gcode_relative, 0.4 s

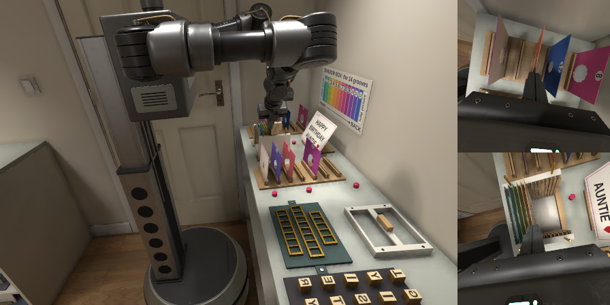R 424 99 141, 1 47 -88, 100 0 0, 0. L 518 324 133, 0 39 -92, 100 0 0, 0. Base. Camera 235 -813 515, 0 88 -47, 100 -4 -8

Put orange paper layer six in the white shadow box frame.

T1 G91 G1 X0.2 Y0.0 Z-0.5 A0.0 B0.0 C0.0 S15.0
